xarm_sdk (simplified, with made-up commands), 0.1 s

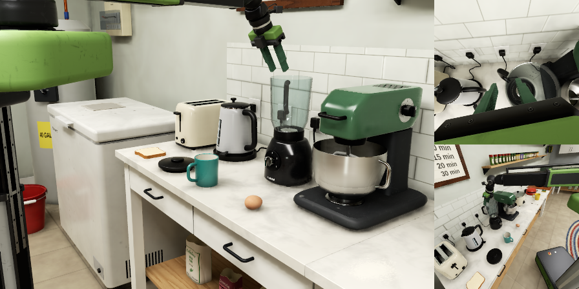R 461 822 385, 34 36 -87, 80 -60 7, 44. Camera 534 -661 506, -18 95 -26, 98 19 0
arm.set_servo_cartesian([460.5, 822.4, 384.7, 175.7, -29.6, 55.2])
arm.set_gripper_position(341)

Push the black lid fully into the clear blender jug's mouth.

arm.set_servo_cartesian([442.2, 822.8, 385.4, 175.7, -30.3, 56.2])
arm.set_gripper_position(395)
